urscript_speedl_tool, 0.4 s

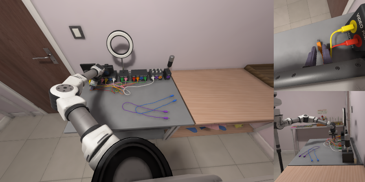R -396 580 565, -53 85 -2, -5 0 100, 18. Base. Camera 1412, 0 74 67, 100 0 0

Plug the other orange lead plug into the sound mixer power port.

speedl(in_tool([-0.008, -0.001, 0.033, 0.00, 0.00, 0.00]), a=5)
rq_move(214)
set_base([0.000, 0.000, 0.000])
